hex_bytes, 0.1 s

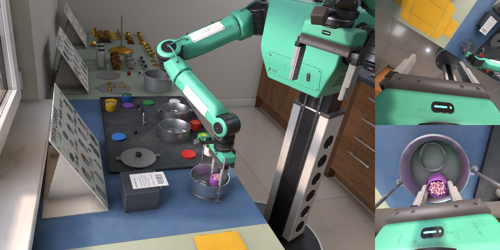R 182 701 987, 1 100 0, -35 0 94, 52. L 295 217 668, 0 100 1, -60 -1 80, 110. Base. Camera 1504, 5 46 89, 99 -10 0

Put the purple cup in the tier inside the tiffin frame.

800800800800800800650800800800800800800000800800800
